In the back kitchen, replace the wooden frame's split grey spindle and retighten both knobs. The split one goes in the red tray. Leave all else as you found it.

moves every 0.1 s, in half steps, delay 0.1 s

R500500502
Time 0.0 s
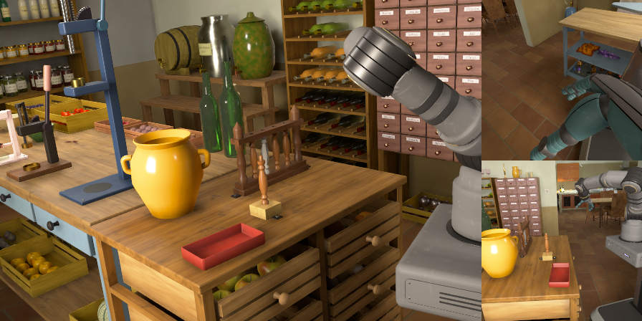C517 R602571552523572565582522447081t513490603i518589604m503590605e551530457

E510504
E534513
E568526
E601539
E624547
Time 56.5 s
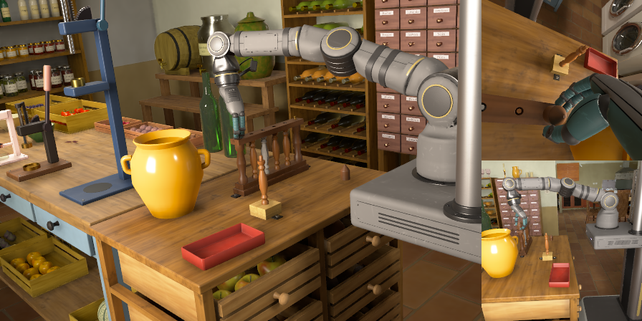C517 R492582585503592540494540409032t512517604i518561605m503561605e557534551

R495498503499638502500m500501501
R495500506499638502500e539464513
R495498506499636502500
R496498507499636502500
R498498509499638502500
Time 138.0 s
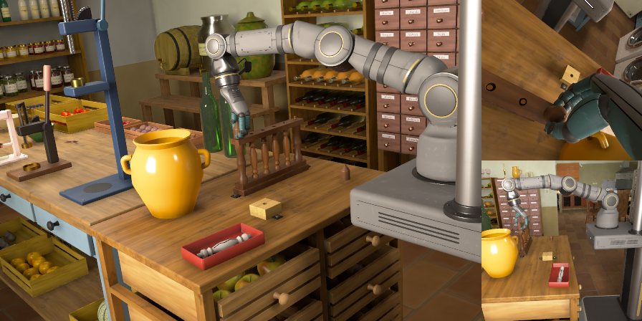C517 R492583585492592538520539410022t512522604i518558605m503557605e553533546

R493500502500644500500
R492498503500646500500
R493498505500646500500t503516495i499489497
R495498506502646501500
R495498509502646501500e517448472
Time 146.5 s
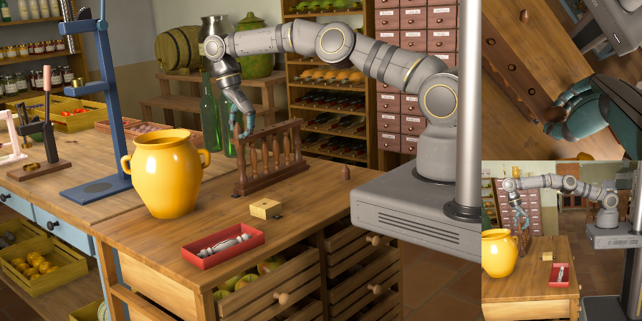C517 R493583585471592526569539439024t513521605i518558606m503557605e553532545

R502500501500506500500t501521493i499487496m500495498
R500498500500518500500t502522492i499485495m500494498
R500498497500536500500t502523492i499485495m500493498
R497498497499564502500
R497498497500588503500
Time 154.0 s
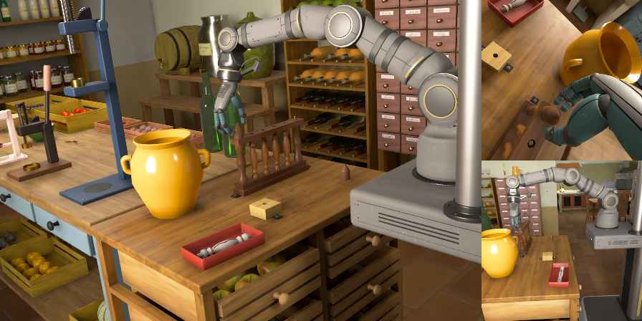C517 R492577585531592524427539444039t510514604i519565605m504565605e558523544

R540438500500438500500t503500500
R574448504
R607462506501488498500
R629472507501506498500
R635478506500512497500
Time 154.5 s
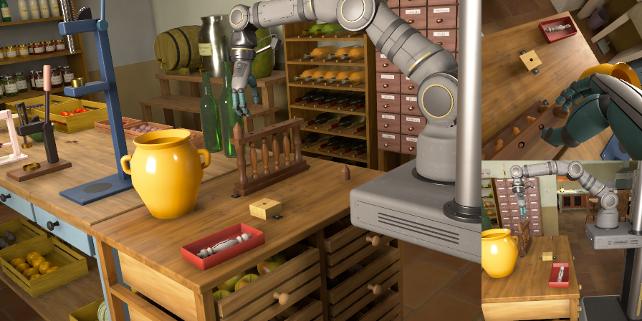C517 R508567585524592532444540428039t512514604i518565605m504565605e570510542

R631492508497512500500
R624510510495512503500
R613538514491510508500
R603562519485510511500
R594586521481510515500
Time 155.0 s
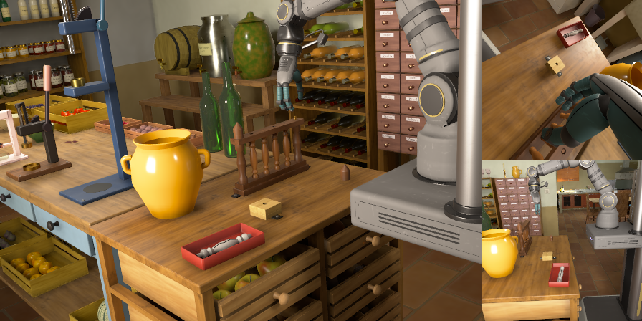C517 R537573588522595524435533431039t513514604i518565605m504565605e585500536

R589598522480510517500
R587604523481508518500
R585604524481508518500
R581600523481508518500
R575590520483508517500
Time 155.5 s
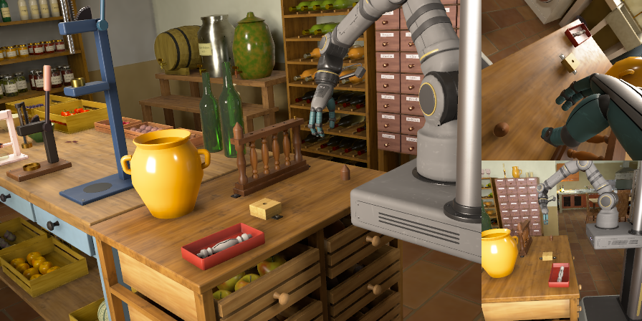C517 R554594592510599510428515432039t513514604i518565605m504565605e592505545

R559570514488506514500
R539546510492504509500
R520524504
hold
R502502501
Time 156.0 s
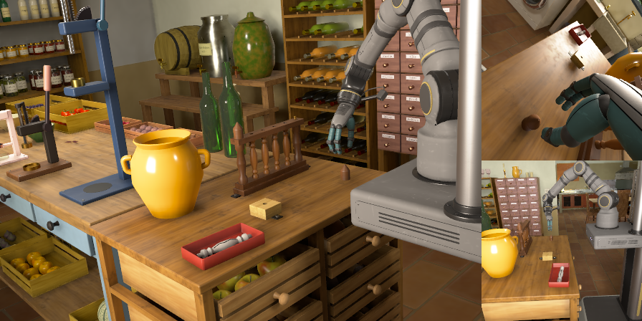C517 R562604594504600504426505433039t513514604i518565605m504565605e596510552

hold
hold
hold
hold
hold
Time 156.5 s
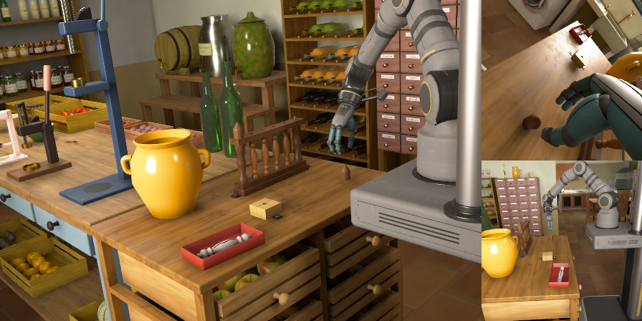C517 R562604594504600504426506433039t513514604i518565605m504565605e596510552

R498498499
hold
hold
hold
hold
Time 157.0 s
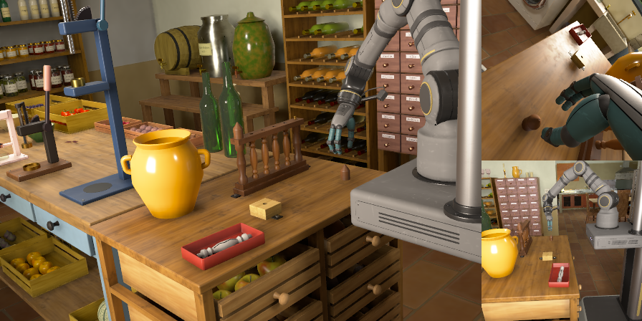C517 R562604594504600504426506433039t513514604i518565605m504565605e596510552

R500508500t500502500i500499500m500499500
R500518500t501510499i500494499m500497499
R500534500t500504500i500498500m500499500
R500548500499500502500t500499500i500500501
R500556500t500495501i500502501
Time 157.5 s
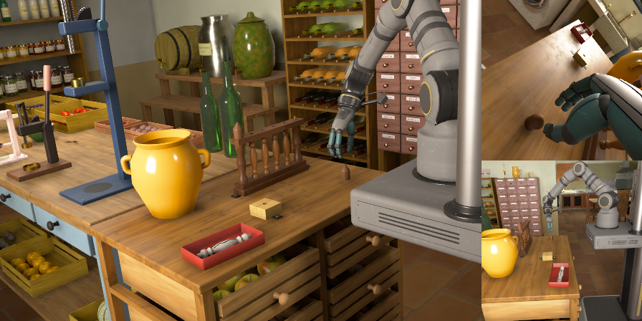C517 R562610594504600503426505433033t513518604i518563606m504564605e596512554

R500556500t500496501
R500552500
R500546500
R500534500
R500522500
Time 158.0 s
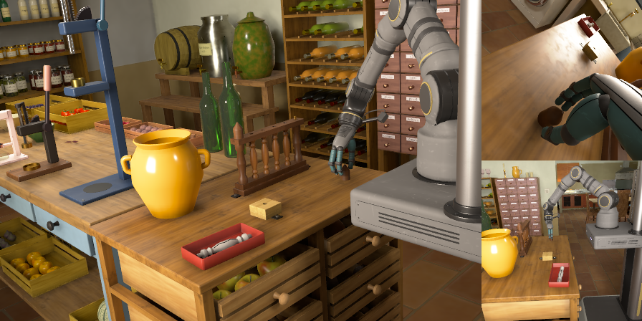C517 R562620594503600503426504433037t513515605i518564606m504564605e596518559

R500510500
R500504500
hold
hold
Rt500506500i500494500m500495500
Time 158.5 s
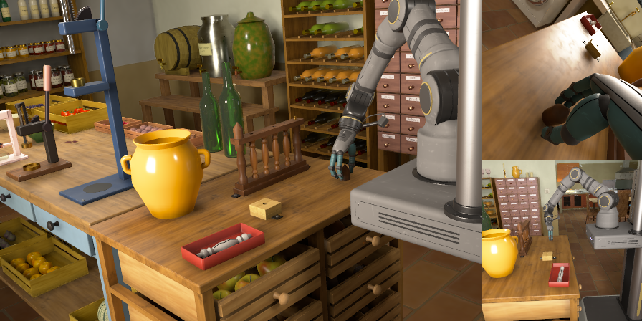C517 R562622594503600503426505433037t513515605i518564606m504564605e596519560

hold
Ri500494500
Rt500505500i500493500m500495500
Rt500505500i500493500m500496500
Ri500493500m500495501
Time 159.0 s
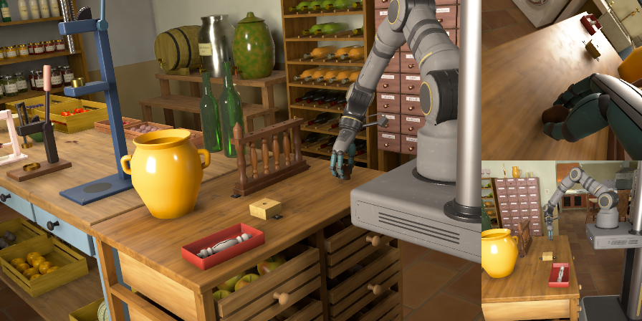C517 R562622594503600503426505433023t513521605i518555606m504557605e596519560

Rt500500499i500499499m500495500
Rt500500499m500495500
R500496500m500494500
R500488500t500505499i499496499m500499499
R500476500501500498500t501511498i499492498m500499498
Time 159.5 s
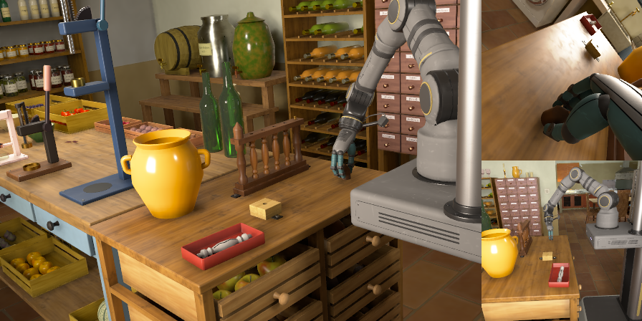C517 R562621594503600503426505433021t513520604i518554605m504552606e596518559

R499460502501502498500m500499498
R491434508501510498500t501512498i500492498m500497499
R483408517498518499500t501512497
R476390521498524499500i500491498
R473382524500526500500t501512497
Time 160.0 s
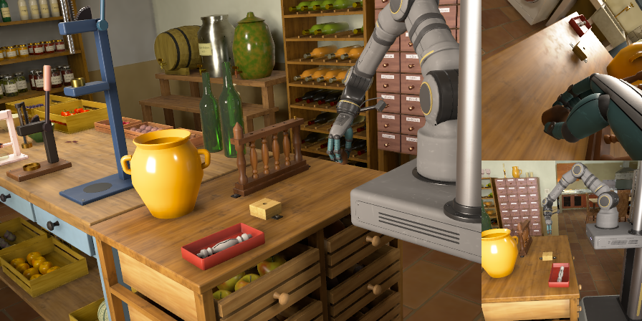C517 R559606596505600503420506440019t513522604i518554606m504553605e596511553

R472380526500528500500t501513497i499490497m500496498
R471384530500528500500
R464398535500524500500t501514496i499489496m500495498
R455414546500520500500t502516496i499488496
R440440556499512502500i499489496
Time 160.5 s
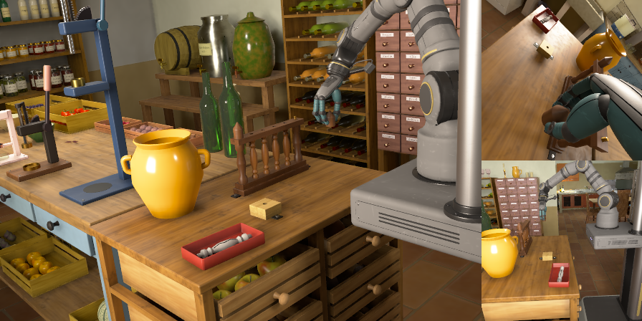C517 R552582603506600503410506457018t512522604i518553605m503552605e594505547

R428462570
R417484579
R416496584
R433508564503498500500
R456516541
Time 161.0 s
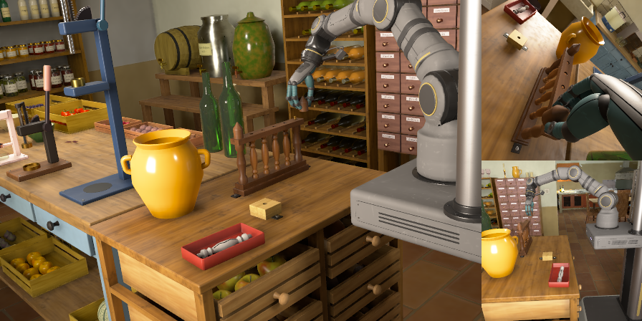C517 R536577619505600501409506459018t512522605i518553605m503552605e585522560

R480518520
R492514509
R499508504
hold
hold
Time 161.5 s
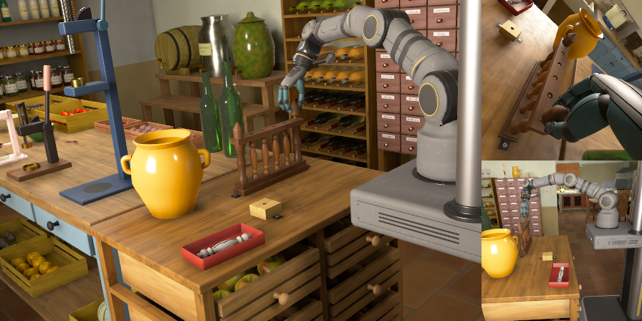C517 R533580621505600503409506458018t512522605i518553605m503552605e583527562

hold
R501500498
R500502497
R500504494
R498508496
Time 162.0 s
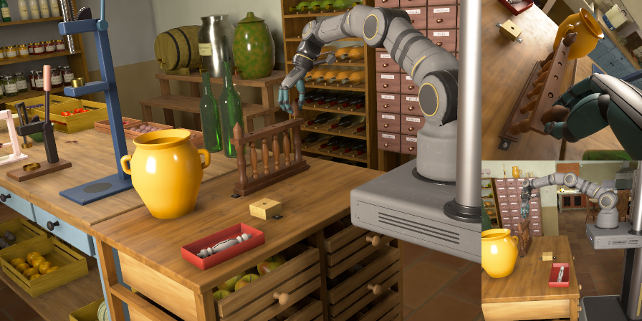C517 R533580621505600503409506458018t512522605i518553605m503552605e583526562

R500512497
R498514499
R500512500
R500508500
hold
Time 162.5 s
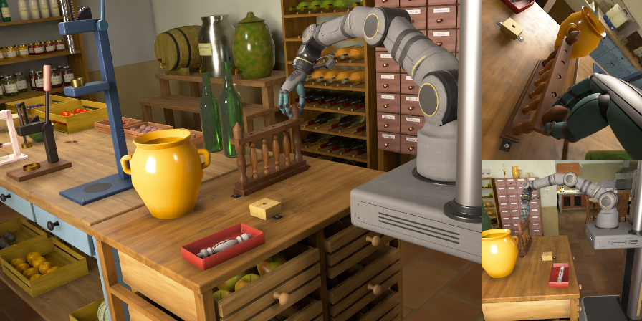C517 R533583621505600503409506458018t512521605i518552605m503552605e583526562

hold
R501502498499508502500t502519494i499488496
R500502500499518502500
R500502500499538502500
R499502502500556500500
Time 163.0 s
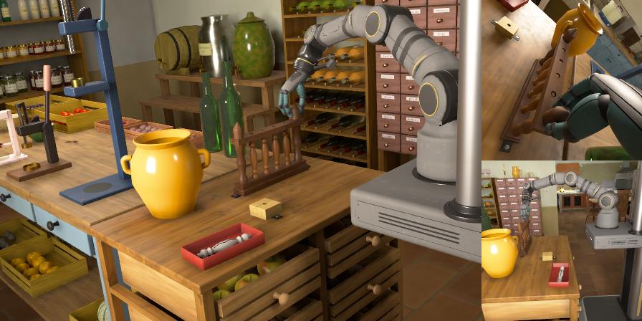C517 R533583621505600502406505467018t511521604i517552605m503552605e584523561

R499502502500588500500e506424444
R500502503498616499500
R502502504498636499500
R505502504501642498500
R506502502501640498500
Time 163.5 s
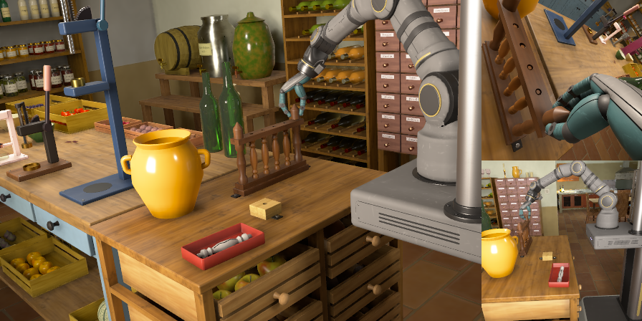C517 R533583621505600496413506548018t511521604i517552605m503552605e583507546

R504502501501636498500
R504502501494634498500
R505500504488636495500
R505500504481638497500
R505498504480640499500t504517495i500486495
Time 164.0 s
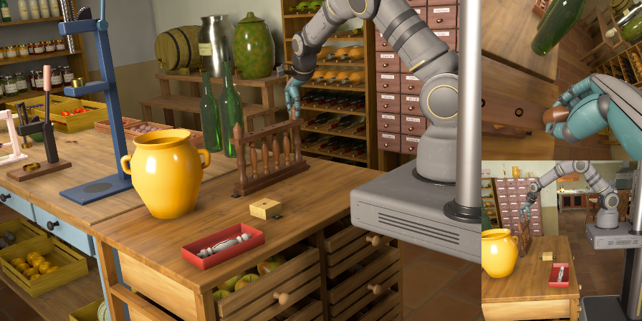C517 R533583622499599487496513599018t511522604i517553605m503552605e564508532

R506498502479642503500
R507498501481642507500
R507498498483642514500
R505498497484640518500
R505498494489640522500
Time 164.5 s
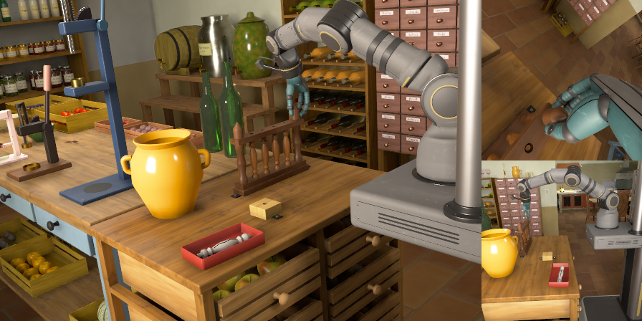C517 R534583622475596487583529548019t511521605i519552605m503552605e554524540

R504498493493640523500t505520494i498488496
R499498492497640519500
R497498492499640513500
R494496495502640507500
R493496496502638504500
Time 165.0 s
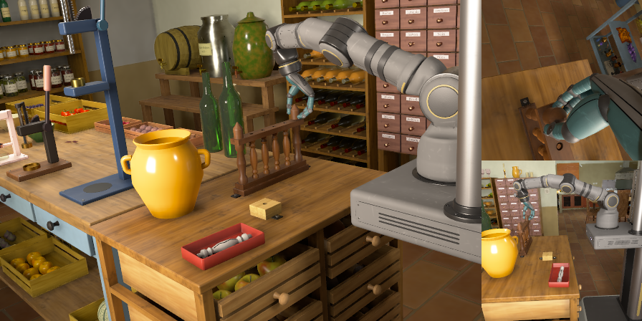C517 R534583621468593520579538452020t512520605i518552605m503552605e556532549

R493496499502602504500
R496496502500556506500
hold
hold
hold
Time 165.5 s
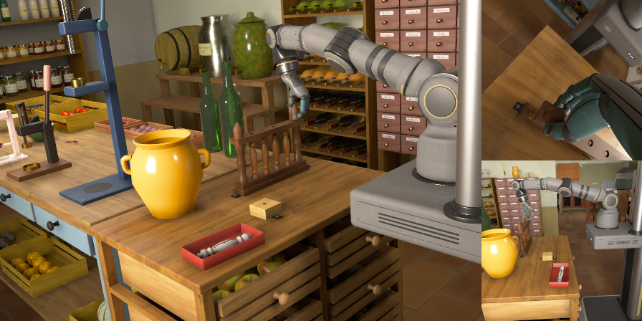C517 R534583620480593531550537422020t512520605i518552605m503552605e559536554

R499494504t502513497i499493498m500498499
R499492504t500502500i500499500m500499500
R499492504503498503500t500499500i500501500m500501500
R499494504503494503500t500498500i500501500m500501500
R500498503502480501500i500501499m500502499
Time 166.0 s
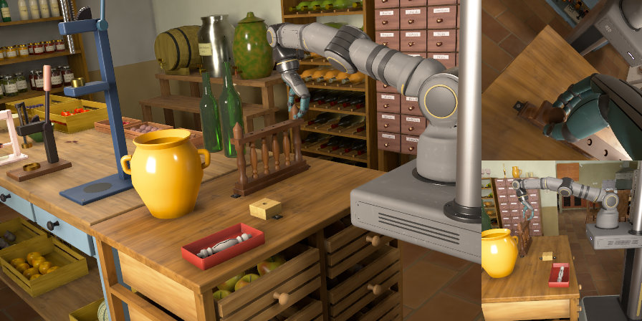C517 R534582621479592532550538423024t512519605i518556605m503554605e559535554

R500498503502462501500t500497499i500501499m500502499
R502498504502426501500t500495500i500505500m500507500
R505498507502394501500t501498499i499506500m501507500e476476466
R506500508500372500500t501500500i499505500
R503500508500364500500i500502500
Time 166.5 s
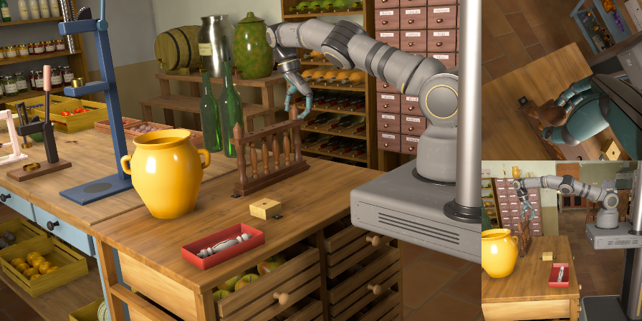C517 R534582621464592515584539463034t512515604i518562605m503562605e556531548

R502498507500362500500
R501498508500362500500
R499498507500362500500
R496500507500362500500i500499500
R495500506500362500500
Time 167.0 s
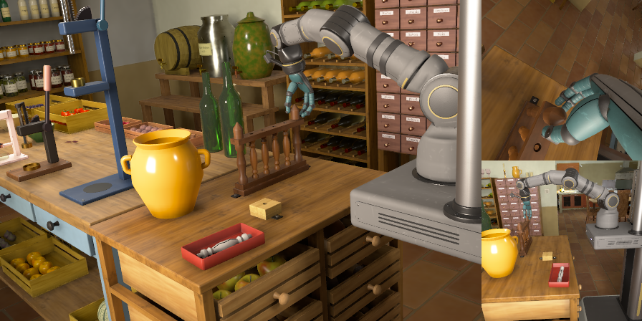C517 R533582622471592473567540562034t513516605i518562605m504562605e557522542

R495500506502364501500
R493498505502364501500
R493498502502364501500
R494498500500362500500e532486518
R494500498500362500500
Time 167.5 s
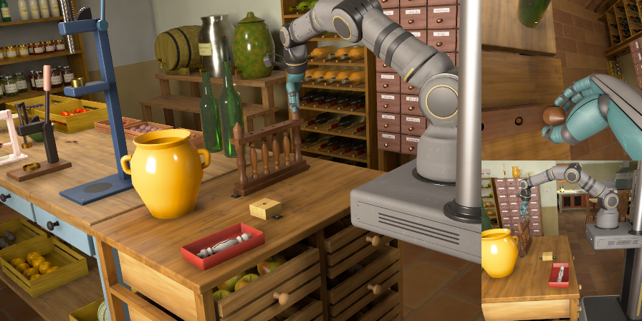C517 R533582622504592461489539591034t513516605i518562605m504562605e564517544

R494500498500362500500
R493500496500362500500
R495498496500362500500
R497500495499362502500
R498500493499362502500
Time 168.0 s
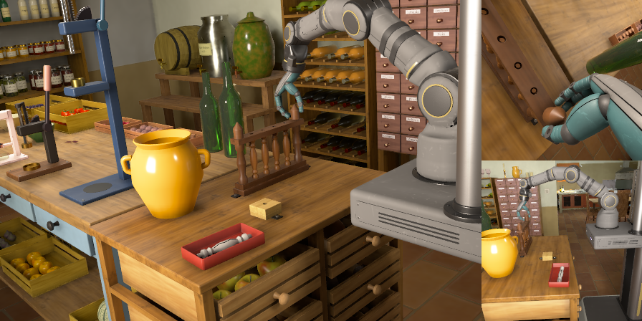C517 R533582621536592485415539536034t513516605i518562605m504562605e570519551

R501500493499364502500
R502498491500364500500
R504498493500362500500
R505500494500362500500
R507500495499362502500
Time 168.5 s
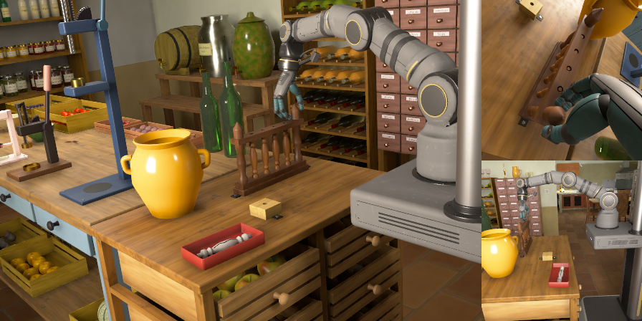C517 R533582621531592524427539444034t513516605i518562605m504562605e571527558

R508500494499364502500
R507500495500364500500
R508500497500364500500
R508500499500370500500
R506498500500408500500
